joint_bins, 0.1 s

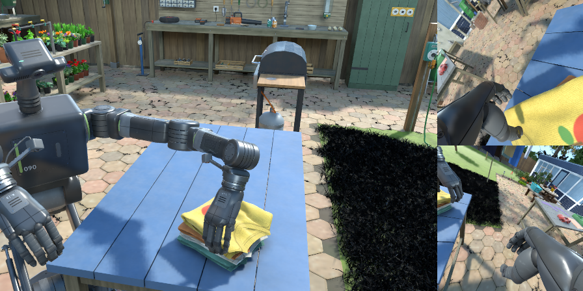R joints 113 35 -80 88 -99 71 -137, 612 -88 212, 0 18 -98, 96 28 5, 36, tips 15 22 124, 21 72 125, 4 72 125, -12 73 121, -27 74 109. L joints 103 31 -75 37 102 -87 -67, 673 301 103, 2 19 -98, -30 94 18, 64, tips 15 -7 124, 21 -86 125, 4 -86 125, -13 -87 122, -27 -87 110. Torso joints 171. Base. Camera 1277 -154 708, -74 53 -42, 58 82 2

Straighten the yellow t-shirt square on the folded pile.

128 128 128 128 128 128 128 95 128 128 128 128 128 128 128 128 128 128 128 128 128 128 128 126 128 128 129 128 129 128 171 128 128 128 128 128 128 128 128 128 128 128 128 128 126 128 128 128 128 128
